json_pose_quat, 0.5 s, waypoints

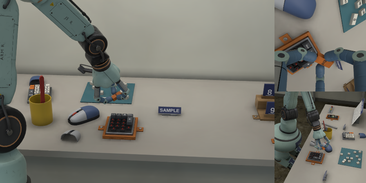R 340 -247 890, 34 -20 -92, 56 -74 37, 19, tips 0 -16 132, 15 9 132, -16 9 133. Base. Camera -994 -470 1592, 89 10 -45, 11 -99 0
{"arm": {"position": [0.340, -0.247, 0.890], "rotation": [0.152, 0.925, 0.324, 0.130], "gripper": 0.019, "thumb": [0.000, -0.016, 0.132], "index": [0.015, 0.009, 0.132], "middle": [-0.016, 0.009, 0.133]}, "base": [0.000, 0.000, 0.000]}

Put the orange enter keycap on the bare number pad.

{"arm": {"position": [0.266, -0.297, 0.863], "rotation": [0.046, 0.739, 0.672, 0.008], "gripper": 0.016, "index": [0.014, 0.009, 0.132], "middle": [-0.015, 0.009, 0.132]}}
